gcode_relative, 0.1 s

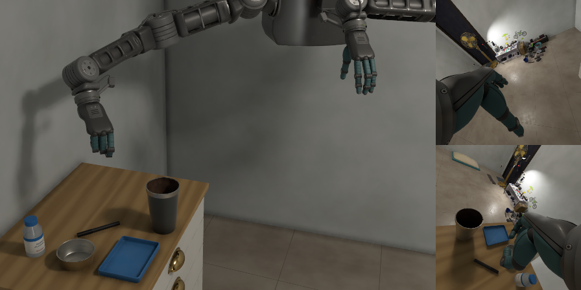R 480 -743 235, 0 -1 -100, 95 32 0, 13, tips 18 27 107, 17 67 108, 6 43 74, -10 40 66. L 457 -56 396, 0 0 -100, -100 0 0, 96, tips 15 12 123, 21 -106 124, 4 -106 125, -13 -107 122. Camera 1709 -709 871, -87 19 -45, 20 98 3

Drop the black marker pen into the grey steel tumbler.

T1 G91 G1 X-0.2 Y0.3 Z-10.0 A0.0 B0.0 C0.0 S12.6
T2 G91 G1 X0.0 Y0.1 Z-9.8
